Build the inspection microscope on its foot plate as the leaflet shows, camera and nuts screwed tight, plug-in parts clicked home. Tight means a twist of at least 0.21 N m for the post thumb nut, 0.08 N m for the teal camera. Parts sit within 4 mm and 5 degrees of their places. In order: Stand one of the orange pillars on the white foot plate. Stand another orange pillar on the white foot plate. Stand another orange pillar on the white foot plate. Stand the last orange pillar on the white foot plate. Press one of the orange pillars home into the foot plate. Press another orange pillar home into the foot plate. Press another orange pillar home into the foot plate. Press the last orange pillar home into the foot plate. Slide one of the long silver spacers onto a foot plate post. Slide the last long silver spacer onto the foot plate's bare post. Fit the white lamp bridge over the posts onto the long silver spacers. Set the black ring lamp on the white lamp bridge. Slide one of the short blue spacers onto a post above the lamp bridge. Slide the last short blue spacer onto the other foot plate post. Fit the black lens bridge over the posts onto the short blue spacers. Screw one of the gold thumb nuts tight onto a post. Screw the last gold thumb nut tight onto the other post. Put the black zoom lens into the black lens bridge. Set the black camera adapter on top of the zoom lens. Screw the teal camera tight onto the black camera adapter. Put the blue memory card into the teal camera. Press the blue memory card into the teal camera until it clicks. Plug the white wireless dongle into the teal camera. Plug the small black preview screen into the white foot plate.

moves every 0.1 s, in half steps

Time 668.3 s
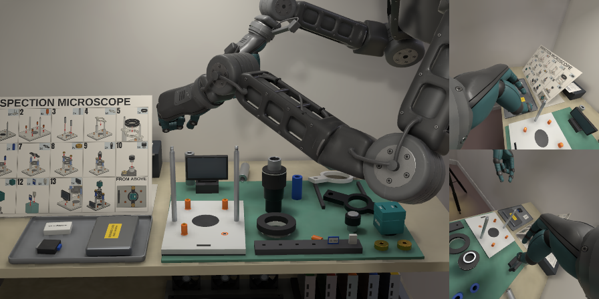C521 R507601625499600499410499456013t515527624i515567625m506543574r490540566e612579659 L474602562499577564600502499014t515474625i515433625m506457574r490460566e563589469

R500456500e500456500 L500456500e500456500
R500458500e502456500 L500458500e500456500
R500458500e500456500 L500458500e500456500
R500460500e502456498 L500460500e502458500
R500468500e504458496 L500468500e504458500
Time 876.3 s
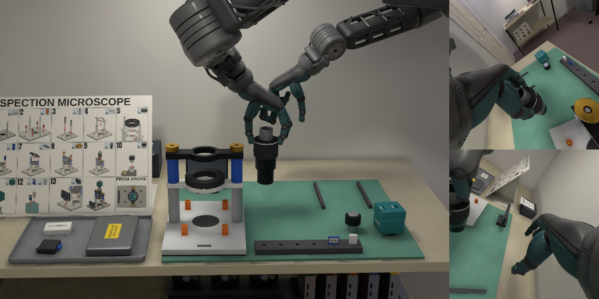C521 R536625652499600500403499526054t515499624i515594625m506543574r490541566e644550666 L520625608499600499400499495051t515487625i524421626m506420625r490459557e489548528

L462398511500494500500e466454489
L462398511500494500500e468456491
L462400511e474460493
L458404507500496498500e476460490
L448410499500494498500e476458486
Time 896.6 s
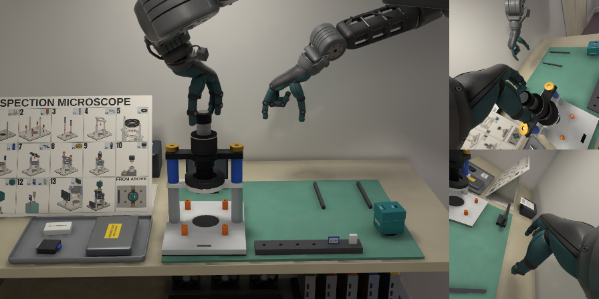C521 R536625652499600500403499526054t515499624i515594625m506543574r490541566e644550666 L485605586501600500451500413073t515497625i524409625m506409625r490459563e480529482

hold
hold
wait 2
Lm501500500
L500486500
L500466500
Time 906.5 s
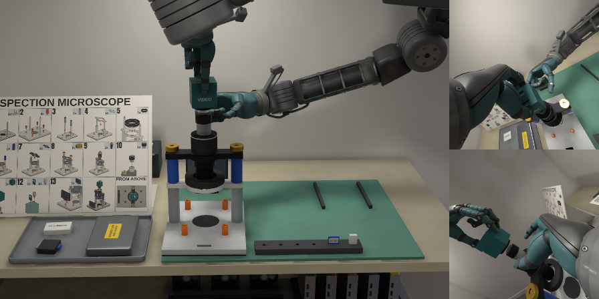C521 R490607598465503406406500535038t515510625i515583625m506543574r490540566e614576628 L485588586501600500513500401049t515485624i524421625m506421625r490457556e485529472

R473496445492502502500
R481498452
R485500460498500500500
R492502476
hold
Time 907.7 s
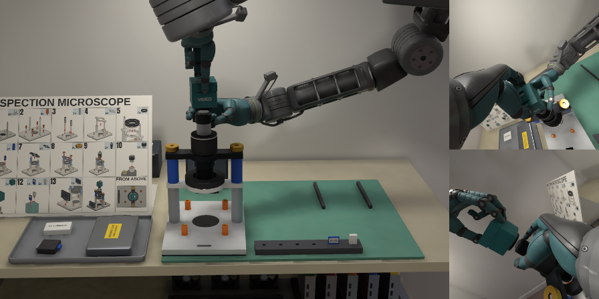C521 R486607588465500407407500535032t515514625i515579625m506543574r490540566e609577621 L485588586500600501513500401049t515485624i524421625m506421625r490457556e484528472

R500498500t500503500i500497500 L500508500500502500500
Rt500501500i500499500 L500510500
Rt500505499i500494499m500500499 L500510500
Rt500500499i499500500m500501500 L500510500
Rt500499500i500501500 L500508500
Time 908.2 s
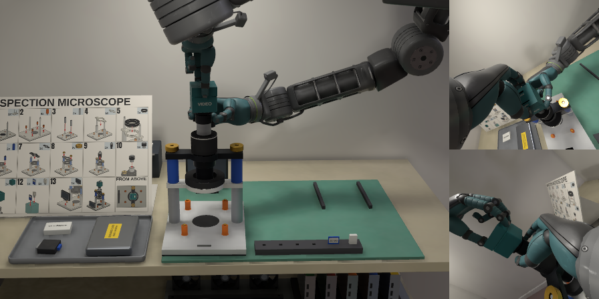C521 R486606588465500406406500535025t515519624i515574625m506543574r490540566e609577621 L485590586500600501512500401049t515485624i524421625m506421625r490457556e485529472

Rm500500501
L500498500
Lt502482497i499508499m501508498
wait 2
L500500500
hold
Rt500506500i500496500
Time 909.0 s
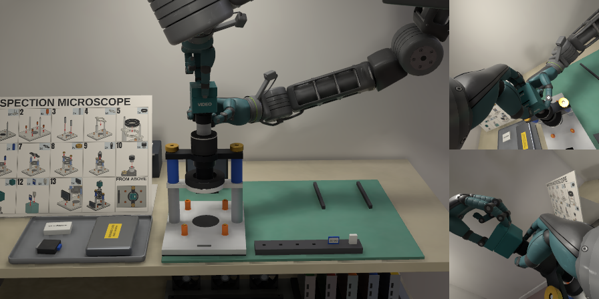C521 R486606588465500406406500535029t515516625i515577625m506543575r490540566e609577621 L485590586500600500512500401049t515485624i523421625m507421625r490457556e485529472

Ri500495500
Rt500506500
Rt500505500i500495500
Rt500504500i500496500
Rt500500499i500495500
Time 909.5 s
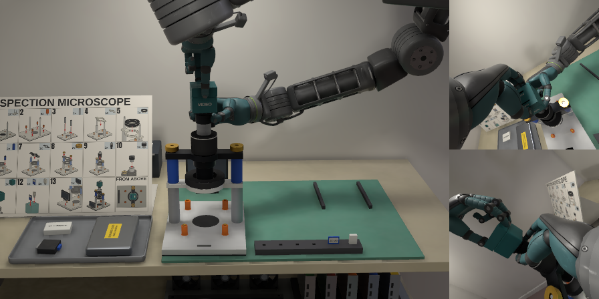C521 R486606588465500406406500535019t515523625i515571626m506543575r490540566e609577621 L485590586500600500512500401049t515485624i523421625m507421625r490457556e485529472

Rt500503499i500498499
Rt501510498i501492498m500500498r500500498
Rt501517496i501486496m500500497r500500497
Rt502518496i502484496m500500497
Rm500500497r500500497
Rm500500497r500500497
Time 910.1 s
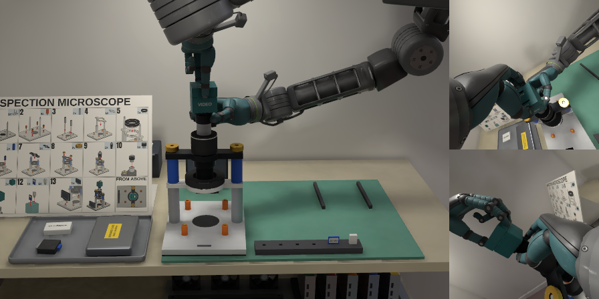C521 R486606588465500406406500535017t515525624i516570625m506543571r490540563e609577621 L485590586500600501512501401049t515485624i523421625m507421625r490457556e485529472

Rm500500497
Rt501516496m500500497r500500497
L500500500500502500500
Rm500500497r500501497 L500500500500520500500
L500500498500542500500
Rm500500497r500501498 L498500498500560500500e488488514
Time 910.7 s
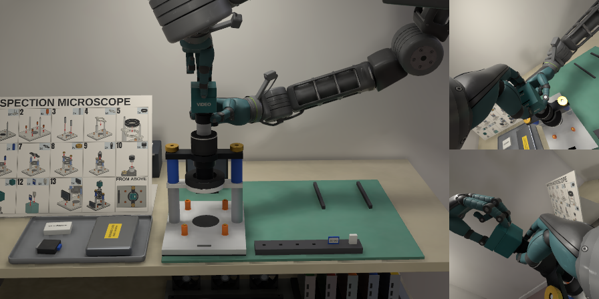C521 R486606588465500407407500535017t515525624i516570625m506544566r490541558e609577621 L485590586500600501499501400049t515485624i523421625m507421625r490457556e484528472

L498500498500572500500
L498500500500576500500
Rm500501498r500501499 L500500500500574500500
L500498500500558500500
L500498500500532500500
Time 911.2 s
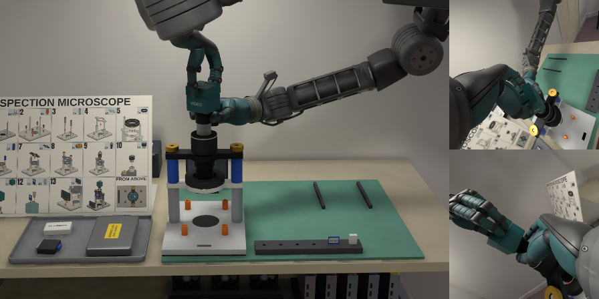C521 R486606588464500407407500536017t515525624i516570625m506544563r490542556e609577621 L485590585501600500443501418049t516485624i523421625m507421625r490457556e481529480

hold
hold
L492494520500494500500t501486498i499507499m499507499
L487490542498488500500t500495500i500503500m500503500
L483492564500482502500t500501500i500499500m500499500e487506550
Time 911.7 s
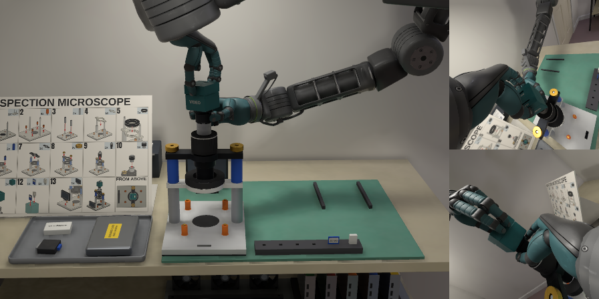C521 R486606588464500407407500536016t517526624i515570625m506545563r490543556e609577621 L484590589501600499442500419050t517486624i523421625m507421625r490457556e480530484

L488496578502478502500t498502500i500496500m500496500
L510500578502476500500t498501500i500493500m500495500
L539500569500474500500t499511500i500485500m500485500r500501504
L561502539500472500500t500515499r500501505
L568500509502472500500t500515499m499490500r500501505
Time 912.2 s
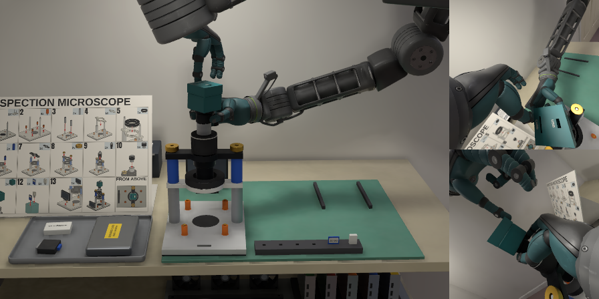C521 R486606588465500406406500535017t514525624i516569625m506545563r490543556e609577620 L489589605500600500460500408076t514499624i524407625m507408625r490458559e479533495

L559500471502474500500r500501505
L543502445500474500500t503507499r500501505
L509502428500474500500r500501504
L477500426500474500500t501503499
L443500441500474500500t500501500
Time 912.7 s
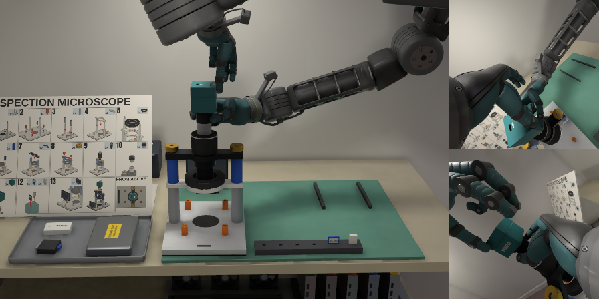C521 R486606588465500407407500535017t514525624i516569625m506545563r490543556e609577621 L495589592500600500482500402087t516507623i524405625m506405625r490460565e482530480

L423500465500474500500t499498501
Rt503516496 L414500500500474500500t499496501
L419498530500474500500t499495501e489502526
L439498559500474500500
L467500575500474500500
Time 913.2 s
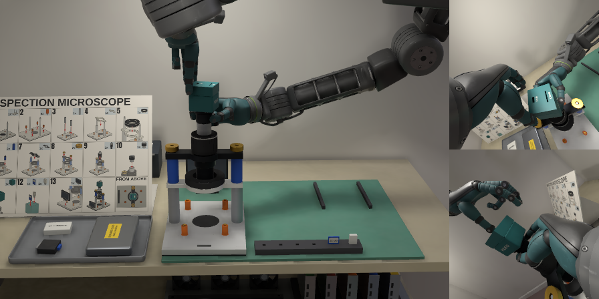C521 R486606588464500407407500536017t515525624i516569625m506545563r490543556e609577621 L476589594500600500505500400083t515503624i523405625m506405625r490460566e481529480

L505500576500474500500t500498500
L535500563500474500500
L559500535500474500500t502498500
L570500507500474502500
L563500469500474502500t503501500
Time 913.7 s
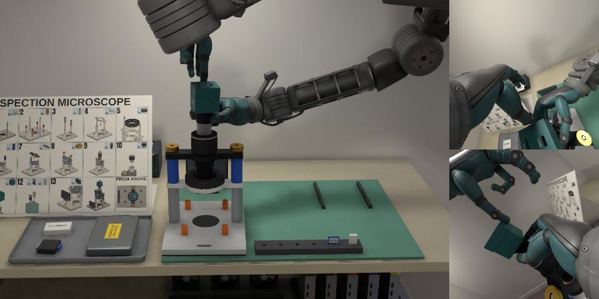C521 R486606587465500406406500535017t514525624i516569625m506545563r490543556e609577621 L484589606500600500527500404079t514499625i523405625m506405625r490460566e481537492

L547500443500474500500t502502500
L512502422500472500500t501503500
L480500420500474500500t500503500
L447500431500474500500t498502500
L425500455500474500500
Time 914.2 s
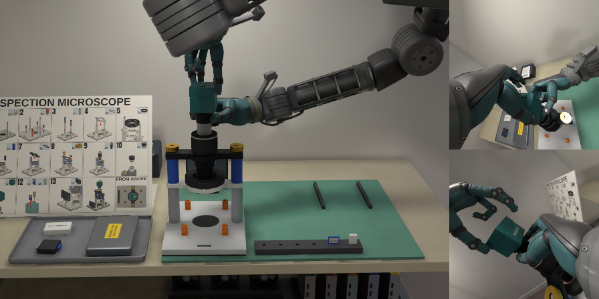C521 R486606588464500407407500536017t515525624i516569625m506545563r490543556e609577621 L485589589500600501549500413082t517502625i523405625m506405625r490460566e484533477

L416500490498474500500e494484496
L420500520498474500500t498500499
L439500549500474500500t498499499
L467500567500474500500
L503498572500474500500t500498500
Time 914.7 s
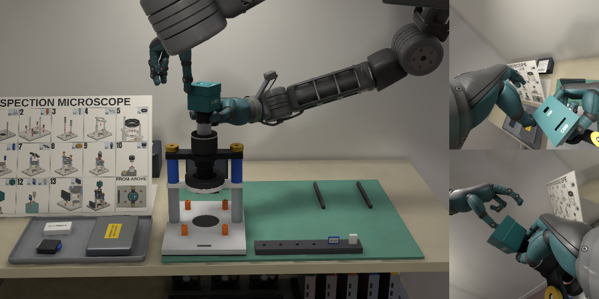C521 R486606588464500407407500536017t515525624i516569625m506545563r490543556e609577621 L468590594500600500568500427083t513503624i523405625m506405625r490460566e482536485

L533498561500474500500
L559500533500474502500
L572500503500474502500t503501501
L567502467500474500500t503502501
L551502439500474500500t502503500e509504468
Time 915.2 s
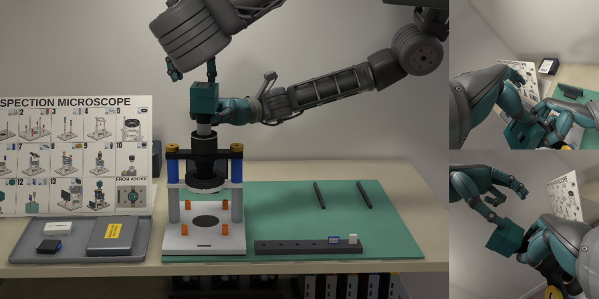C521 R486606588465500406406500535017t514525624i516569625m506545563r490543556e609577620 L481589600500600500583500444080t516500625i523405625m506405625r490460566e485544496

L521500424500476500500
L493500424500478500500t499502499
Rt504516496 L473500443498482500500
L469500465498488500500t498501500
L494500478500494500500t498500500
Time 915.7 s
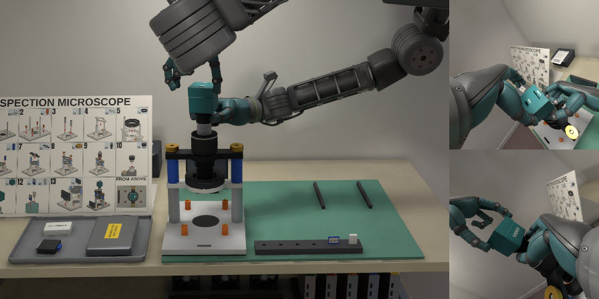C521 R486606588464500407407500536017t515525624i516569625m506545563r490543556e609577621 L481589585500600500591500459083t517503624i523405625m506405625r490460566e486541484

L522502486t498499500
L534504507
L529508529t500499500
L517506528
hold
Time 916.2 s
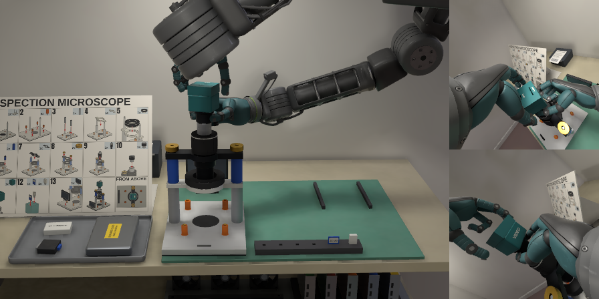C521 R486606588465500407407500535017t516525624i516569625m506545563r490543556e609577621 L486591586500600500592500460082t515502624i523405625m506405625r490460566e487544487

hold
hold
hold
L500500500500502500500t500494500i500506500m500505500
hold
L500504500500498500500t500494500i500506500m500505500
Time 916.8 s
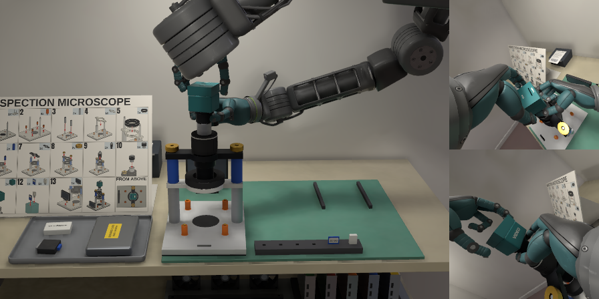C521 R486606588465500407407500535017t516525624i516569625m506545563r490543556e609577621 L486591586500600500591500460077t515499624i523408625m506407625r490460566e487544487

L500506498500492500500t500494500i500506500m500505500
L500504498500490498500t500494500i500506500m500505500
L500502500500490498500t500494500i500506500m500505500
L498500500500494500500t500495500i500506500m500505500
L500500500t500495500i500505500m500505500
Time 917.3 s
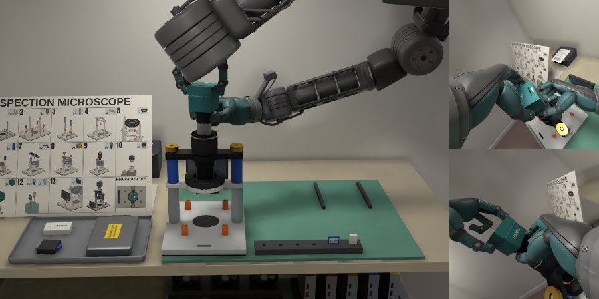C521 R486606588465500406406500535017t516525624i516569625m506545563r490543556e609577621 L485591586500600500594500466058t515490624i523418625m506415625r490460566e487545488

Lt500496500i500505500m500505500
L502500502500502500500t500496500i500499500m500505500
L502500500500516500500t500496500i500499500m500505500
L500500500500534500500t500501500m500502500e489472472
L500500498500548500500t500494500i500506500m500504499
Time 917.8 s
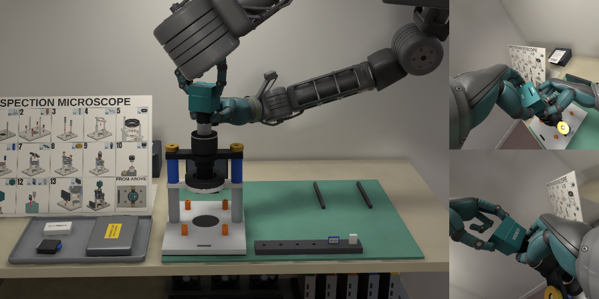C521 R486606588465500407407500535017t515525624i516569625m506545563r490543556e609577621 L486591586500600500590500456052t515486624i524418625m506420626r490460566e486543486

L500500498500556500500t500486498i500509499m500507498r500500497
L502500498500558498500t501479497i499511499m500510497
L500500498500560498500r500500497
L500500500500560500500t501480497i499512499m500511498r500500497
L500500498500560500500
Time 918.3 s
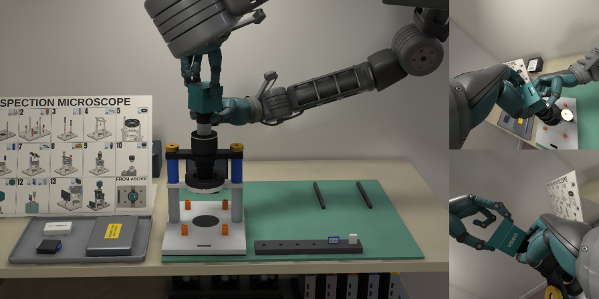C521 R486606588465500406406500535017t515525624i516569625m506545563r490543556e609577621 L485591586500600500557500418049t515484624i523420625m506421625r490460562e485533476

L502500498500560498500r500500497
L502502498500560498500r500499497
L500502498500560500500e492470494
L500500496500560500500
L500500496498558498500r500499498
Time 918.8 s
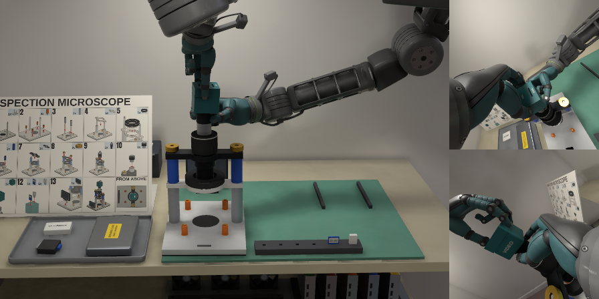C521 R486606587465500406406500535017t514525624i516569625m506545563r490543556e609577620 L485591585500600500508500400049t515484624i524420625m506421625r490459558e483526473

L500502498498558498500
L500502498498560498500
L500500496498560500500r500499499
L500500498498560500500
L500500498498562500500
